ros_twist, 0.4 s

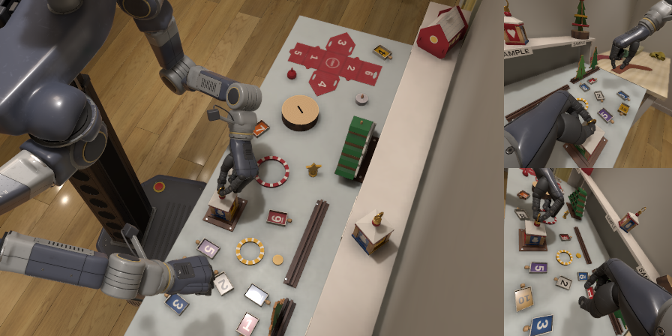R 329 -360 153, 0 0 -100, 83 55 0, 8, tips 15 30 124, 16 62 125, 6 44 74, -10 40 66, -21 39 60. L 324 -111 117, -46 -48 -75, -72 69 0, 0, tips 16 -40 124, 17 -53 125, 6 -44 66, -9 -40 59, -21 -40 54. Base. Camera 566 -665 1208, -14 49 -86, 98 21 -4

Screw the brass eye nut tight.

right_twist: {linear: {x: 0.001, y: 0.000, z: 0.000}, angular: {x: 0.00, y: 0.00, z: 0.00}}
right_gripper: {position: 0.007}
right_thumb: {thumb_x: 0.000, thumb_y: 0.000, thumb_z: 0.000}
right_index: {index_x: 0.000, index_y: 0.000, index_z: 0.000}
right_middle: {middle_x: 0.000, middle_y: 0.000, middle_z: 0.000}
right_ring: {ring_x: 0.000, ring_y: 0.000, ring_z: 0.000}
right_little: {little_x: 0.000, little_y: 0.000, little_z: 0.000}
left_twist: {linear: {x: 0.001, y: -0.005, z: 0.000}, angular: {x: 0.00, y: 0.00, z: -1.70}}
left_gripper: {position: 0.000}
left_thumb: {thumb_x: 0.001, thumb_y: -0.008, thumb_z: -0.004}
left_index: {index_x: 0.002, index_y: 0.007, index_z: -0.004}
left_middle: {middle_x: 0.000, middle_y: -0.003, middle_z: -0.006}
left_ring: {ring_x: -0.001, ring_y: -0.002, ring_z: -0.004}
left_little: {little_x: -0.001, little_y: -0.003, little_z: -0.005}
cmd_vel: {linear: {x: 0.000, y: 0.000}, angular: {z: 0.000}}
